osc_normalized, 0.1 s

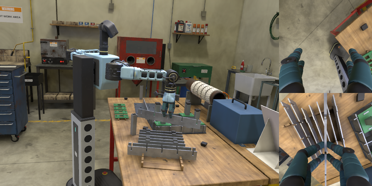R 158 -614 201, 0 -1 -100, 83 56 0, 0, tips 19 -7 129, 19 7 130, -19 7 130, -19 -7 130. L 271 507 233, 0 0 -100, 41 -91 0, 112, tips 19 66 131, 19 -66 131, -19 -66 131, -19 66 131. Base. Camera -640 -1457 619, 56 79 -25, 82 -56 6

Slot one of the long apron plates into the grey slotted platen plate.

[0.084, 0.123, 0.035, 0.011, 0.004, -0.071, 1.00, 0.000, 0.000, 0.000, 0.000, 0.000, 0.000, 0.000, 0.000, 0.000, 0.000, 0.000, 0.000, 0.001, 0.002, -0.001, 0.000, 0.000, 0.000, -1.00, 0.000, 0.000, 0.000, 0.000, 0.000, 0.000, 0.000, 0.000, 0.000, 0.000, 0.000, 0.000, 0.000, 0.000, 0.000]
